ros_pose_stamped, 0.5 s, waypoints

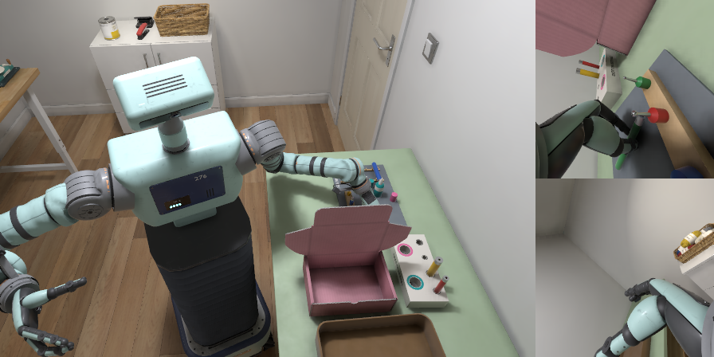R 413 -245 1268, 29 95 10, 96 -29 -2, 81, tips 13 -10 103, 18 89 104, 3 90 105. L 180 596 821, -3 42 -91, -100 -8 0, 2, tips 13 -29 105, 13 -51 106, 5 -36 62. Base. Camera 751 -40 1804, -65 26 -72, 39 92 -2
right_pose: {position: {x: 0.4132, y: -0.2449, z: 1.2680}, orientation: {x: -0.544, y: -0.393, z: -0.592, w: 0.447}}
right_gripper: {position: 0.0806}
right_thumb: {thumb_x: 0.0126, thumb_y: -0.0103, thumb_z: 0.1033}
right_index: {index_x: 0.0178, index_y: 0.0890, index_z: 0.1043}
right_middle: {middle_x: 0.0034, middle_y: 0.0896, middle_z: 0.1053}
left_pose: {position: {x: 0.1804, y: 0.5958, z: 0.8210}, orientation: {x: -0.717, y: 0.662, z: 0.159, w: 0.147}}
left_gripper: {position: 0.0022}
left_thumb: {thumb_x: 0.0126, thumb_y: -0.0292, thumb_z: 0.1052}
left_index: {index_x: 0.0128, index_y: -0.0515, index_z: 0.1065}
left_middle: {middle_x: 0.0051, middle_y: -0.0365, middle_z: 0.0623}
base: {forward: 0.0000, left: 0.0000, turn_left: 0.000}

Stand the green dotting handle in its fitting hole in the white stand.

right_pose: {position: {x: 0.4129, y: -0.2437, z: 1.2685}, orientation: {x: -0.544, y: -0.393, z: -0.591, w: 0.446}}
left_pose: {position: {x: 0.1795, y: 0.5966, z: 0.8376}, orientation: {x: -0.717, y: 0.663, z: 0.160, w: 0.145}}
left_gripper: {position: 0.0000}
left_thumb: {thumb_x: 0.0134, thumb_y: -0.0375, thumb_z: 0.1022}
left_index: {index_x: 0.0143, index_y: -0.0428, index_z: 0.1032}
left_middle: {middle_x: 0.0051, middle_y: -0.0365, middle_z: 0.0593}
